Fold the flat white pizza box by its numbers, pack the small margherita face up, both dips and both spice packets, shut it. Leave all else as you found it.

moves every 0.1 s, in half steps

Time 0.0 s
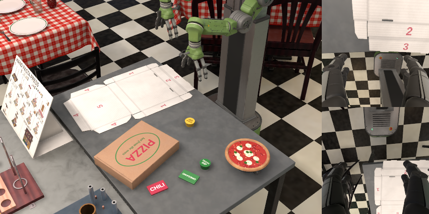C539 R502761735500600500553500415126t518426647i518574647m482574647r482426647e546726792 L536781668500600500447500585126t518574647i518426647m482426647r482574647e597736710

R502498502 L502498502
B498505504
B494516512
B489528521
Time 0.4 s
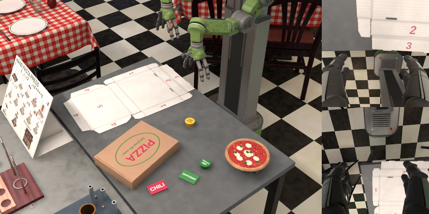C539 R504761732501600500555499416126t518426647i518574647m482574647r482426647e548726790 L540781665501600499445501584126t518574647i518426647m482426647r482574647e600736709

L509500493 B488532524
R514496490 B490526519
hold
hold
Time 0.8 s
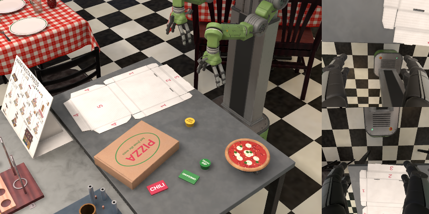C539 R518760719499600501559501419126t518426647i518574647m482574647r482426647e556726781 L556782654499600501442499581126t518574647i518426647m482426647r482574647e612736702

hold
hold
hold
hold
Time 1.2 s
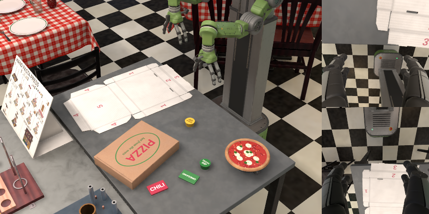C539 R513761723501600500558499419126t518426647i518574647m482574647r482426647e555726781 L551781658501600500442501581126t518574647i518426647m482426647r482574647e611736703

hold
hold
hold
hold
